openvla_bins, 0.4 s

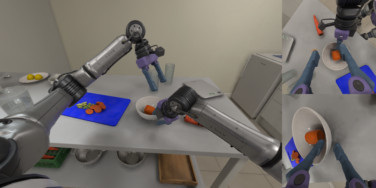R 77 107 559, -24 42 88, 39 87 -31, 30. L 71 -45 510, 45 85 29, -57 52 -63, 60. Camera 1330, 0 -84 -54

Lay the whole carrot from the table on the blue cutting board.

130 122 121 128 128 128 92 128 128 128 128 128 128 153
